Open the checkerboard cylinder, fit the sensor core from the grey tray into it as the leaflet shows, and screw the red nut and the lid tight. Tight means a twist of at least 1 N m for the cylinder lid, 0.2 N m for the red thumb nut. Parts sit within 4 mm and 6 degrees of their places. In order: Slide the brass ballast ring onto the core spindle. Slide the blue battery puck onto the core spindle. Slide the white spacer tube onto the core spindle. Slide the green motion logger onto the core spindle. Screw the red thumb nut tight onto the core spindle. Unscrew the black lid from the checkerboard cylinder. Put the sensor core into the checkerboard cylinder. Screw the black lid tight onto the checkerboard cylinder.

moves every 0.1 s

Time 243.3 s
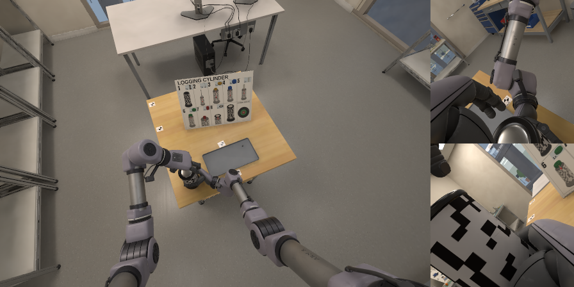C566 R457709295404505471471500596046t516515623i523578624m505575625r486579621l463588607e536650237 L463678296500600500400500493088t515505624i525402626m505402625r489460566l473462560e439649224 E489566

Ri501483498m501487495l491495500 L499498500500482500500
Ri501483498m501487495l491495500 L499499500500482500500
Ri501483498m501487495l491495501 L498499500500482500500
Ri501483498m501487495l491495501 L498500500500482500500
Ri501483498m501487495l491495501 L499499501500481500500
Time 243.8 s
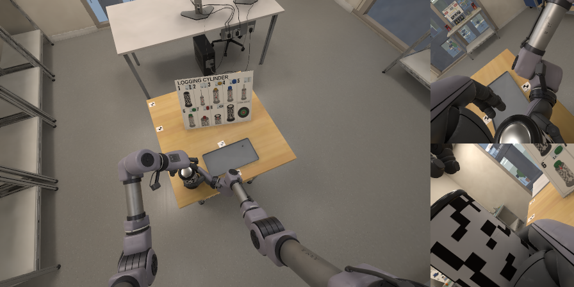C566 R457709295404505471471500596046t516515623i523578624m505575625r486579621l463588607e536650237 L462677297500600500409499459088t515505624i525402626m505402625r489460566l473462560e438651216 E489566

Ri501483498m501487495l491495501 L499499501500481500500
Ri501483498m501487495l491495501 L499499500501482500500
Ri501483498m501487495l491495501 L499499500501482500500
Ri501483498m501487495l491495501 L499499500500481500500
Ri501483498m501487495l491495501 L499499501500481500500
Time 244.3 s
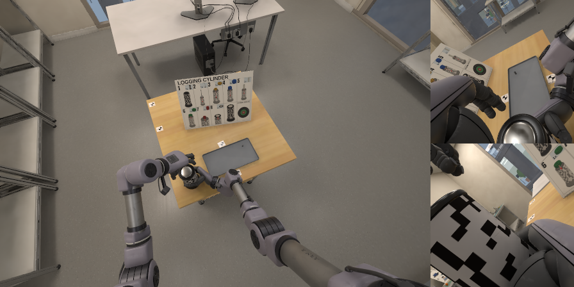C566 R457709295404505471471500596046t516515623i523578624m505575625r486579621l463588607e536649237 L461677297500600500427500432088t515505624i525402626m505402625r489460566l473462560e440653208 E489566

Ri501483498m501487495l491495501 L499499501500483500500
Ri501483498m501487495l491495501 L499499500500490500500
Ri501483498m501487495l491495501
Ri501483498m501487495l491495501
Ri501483498m501487495l491495501
Ri501483498m501487495l491495500
Ri501483498m501487495l491495500 Lt500501500i500499500m500499500r500501501
Ri501483498m501487495l491495501 Lt500503500i500496500m500497500r500502513l501502505
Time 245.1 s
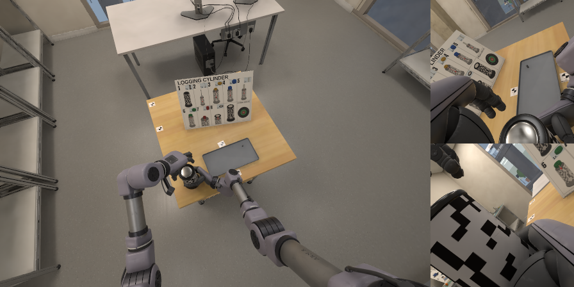C566 R457709295404505471471500596046t516515623i523578624m505575625r486579621l463587606e536650237 L461676297500600500439500421088t515505624i525402625m505402625r489460566l473462560e441654205 E489566

Ri501483498m501487495l491494501 Lt500506499i501494499m500495500r500493537l500499526
Ri501483498m501487495l491494501 Lt500506499i501495499m500493500r497456553l496475546
Ri501483498m501487495l491495501 Li500497499r495439542l489445540
Ri501483498m501487495l491495501 Lr496448518l488442518
Ri501483498m501487495l491495501 Lr498476501l492463499
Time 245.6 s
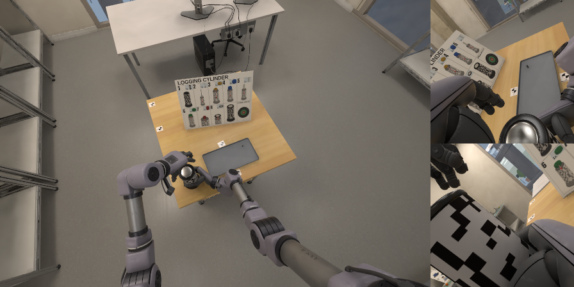C566 R457709295404505471471500596046t516515623i523578624m505575625r486579621l463588607e536649237 L461676297500600500439500421096t515512623i526395624m505394625r485407624l464416609e441654205 E489566

Ri501483498m501487495l491495501 Lr499487497l497485495
Ri501483498m501487495l491495501 L502502499500499500500r499492498l499494497
Ri501483498m501487495r500492498l491495501 L508510496500494500500l499496498
Ri501483498m501487495l491495501 L513518494500490500500l500498499
Ri501483498m501487495l491495501 L510523494500493500500
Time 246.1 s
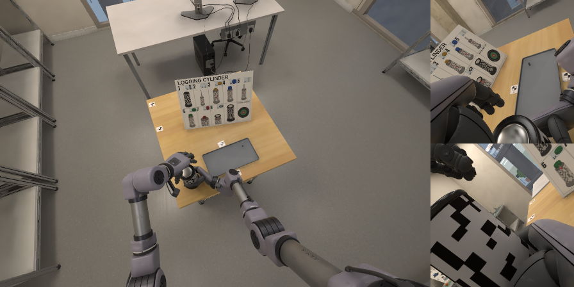C566 R457709295404505471471500596046t516515623i523578624m505575625r486579621l463588607e536649237 L463680296500600500445500416096t515512623i526395624m505394625r484394622l461399604e447654201 E489566

Ri501483498m501487495l491495501 L505525497
Ri501483498m501487495l491495501 L501526498
Ri501483498m501487495l491495501 L501525499
Ri501483498m501487495l491495501 L500515499
Ri501483498m501487495l491495500
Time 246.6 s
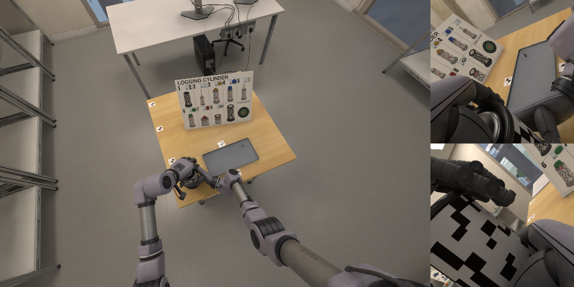C566 R457709295404505471471500596046t516515623i523578624m505575625r486579621l463588607e536649237 L465693295500600500447500415096t515512623i526395624m505394625r484394622l461400604e449654198 E489566

Ri501483498m501487495l491495500
Ri501483498m501487495l491495501
Rt499537491i501483498m501487495l491494501
Ri501483498m501487495l491494501
Ri501483498m501487495l490495501 Lt500488501i499505501m500513500r501510501l502507504
Ri501483498m501487495l491495501 Li499506501l502511505
Ri501483498m501487495l491495501 Li499506501m500511500r501510501l503513505
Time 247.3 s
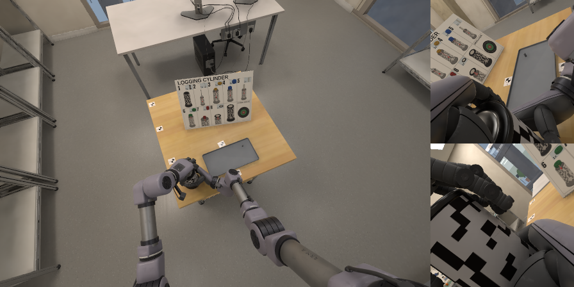C566 R457709295404505471471500596046t516515623i523578624m505575625r486579621l463588607e536649237 L465693295500600500447500415083t515501624i525400625m505405625r485403622l463408608e449654197 E489566

Ri501483498m501487495l490495501 Li499506501m500504500r501508500l501505502
Ri501483498m501487495l490495501 Li499506500r501506499l499498499
Ri501483498m501487495l490495501 Li499506500r500504499
Ri501483498m501487495l490495501 Li500505500
Ri501483498m501487495l490495501 Li500505500
Ri501483498m501487495l490495501 Ll499496499
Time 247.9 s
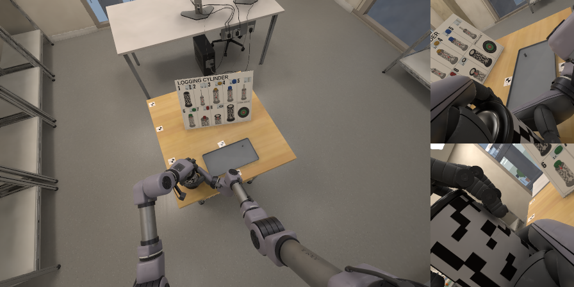C566 R457709295404505471471500596046t516515623i523578624m505575625r486579621l463588607e536649237 L465693295500600500447500415077t515500624i524410626m505408625r485410622l464413610e449654197 E489566

Ri501483498m501487495l490495501
Ri501483498m501487495l490495501
Ri501483498m501487495l490495501 Ll500499500
Ri501483498m501487495l490495501
R501504499i501483498m501487495l490495500 L501502499l500501500
Ri501483498m501487495l490495500 L501506498l500502500
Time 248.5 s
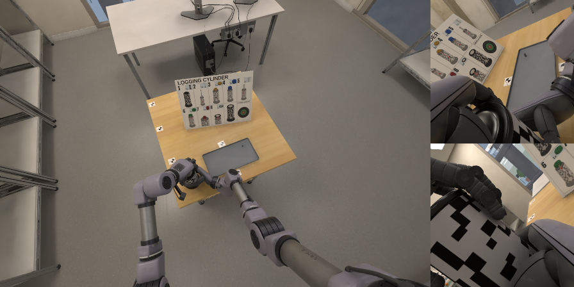C566 R457709295404505471471500596046t516515623i523578624m505575625r486579621l463588607e536649237 L465693295500600500447500415076t515500624i524412626m505408625r485410622l463410609e449654197 E489566

R501505499i501483498m501487495l490495501 L501509498499500500500l501503501
Ri501483498m501487495l491494501 L501509498l501503501
Rt503538490i499481497m500490497r500495500l502488503 L500509497
L500510496499500500500i500502499
L499509496t500499501
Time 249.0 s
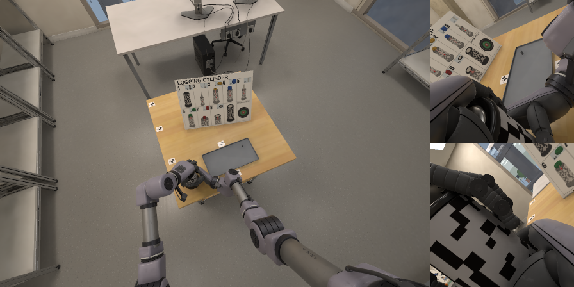C566 R457709295404505471471499596045t517515623i523577624m505575625r486578621l464586608e536649238 L466697294500600499447499415076t515500624i524411625m505408625r485410622l464414610e449654196 E489566

R502504499t501538490l501491502 Li500505499r500501500
L499507497t501497502i500504501m500501500
L499507497t501496501r500502500
Rr500495499l501493502 Lt501493501i500504502m500502500r500503500
L498510496498500501500
L498514494497500501500
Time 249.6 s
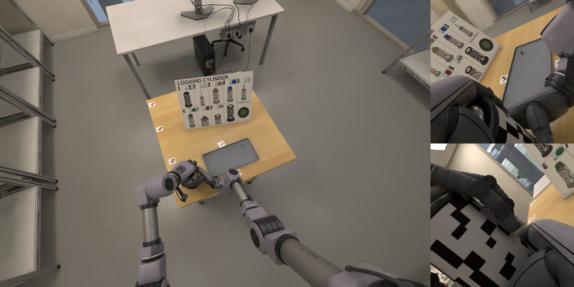C566 R457709295404505471471499596046t518515623i523577624m505575625r486578622l464587608e536649238 L466697294500600499447499415075t516500625i524412626m505408625r485411621l464414610e450654196 E489566

L497516493
Lt499500499i500500499m500499500r500499501
Rt500538490l501493502 Lt498499499r500498501
Lt497499499i500500499r500498501
Lt497497500r500501501
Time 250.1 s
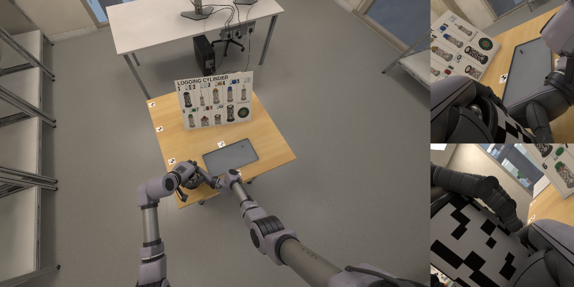C566 R457709295404506472471499596046t518515623i523577624m505575625r486578622l463588608e536649237 L466697294499600499447499415076t515500624i524411625m505407625r485408622l464414610e450654196 E489566

Rl501494501 L497516492497504500500i500503501m500502501r500504500
L496519490496510500500t499498502i500504502m500503501r501507500
L496520489496515500500
L495520489496516500500
L495520490495517500500t502493501i500503500m500502500r500501500l500499499
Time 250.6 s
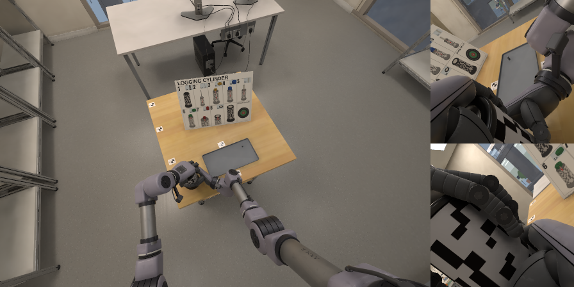C566 R457709295404505472471499596046t518515623i523577624m505575625r486578622l463587608e536649237 L465698294499600500432499427082t514505624i524410626m505407626r485410621l464414610e446654199 E489566

L495519490495517500500t503488501i500504499m500502499l499497498
L495519490496513500500t503483500m500503499l500498499
L496519491496506500500t500483499i500504499m500503499r500503501l500500501
Lt497487499i500504500m500503500r500504502
Lt492495501i500503501m500503501r501505502
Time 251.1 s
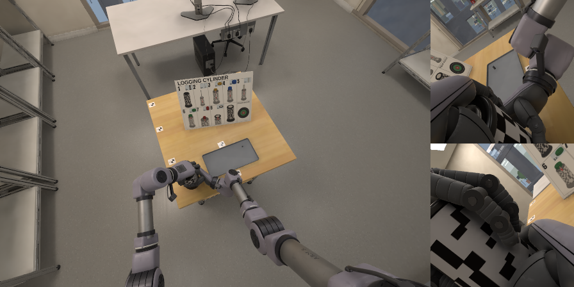C566 R457709295404505472472499596046t518515623i523577624m505575625r486578621l463587608e536649237 L465698294499600499420499440066t519491623i524413624m505408624r485409622l463412609e444654203 E489566

Rt499538490l502494502
L496519490496505500500t496511501i500498501m500499501r500502499l499496498
L495520490496512500500t496512500i500498501r500503498l499494498
L494521490496516501500t496509500i500498501m500499501
Rt499538490l502494501 L494520490497518501500t494502500i500501501r500505499l499494498
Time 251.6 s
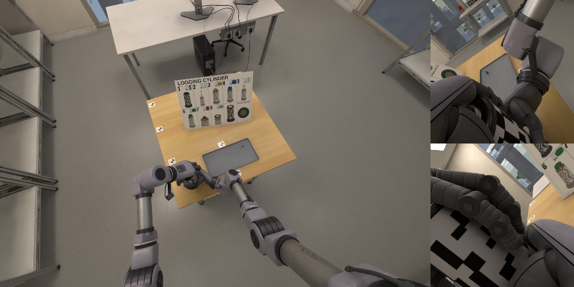C566 R457709295404506472472499596046t517515623i523577624m505575625r486578621l463588608e536649237 L464698293498600499413498450090t516512623i525409626m505405625r485410620l463409608e443654205 E489566

L494520491497518500500t494487503i500505501m500505502r500504501l499494498
L494519491496519500500t492481503i499509500m500508501r500504502l499495497
L494519492496516500500
Rt498538490l502494501
hold
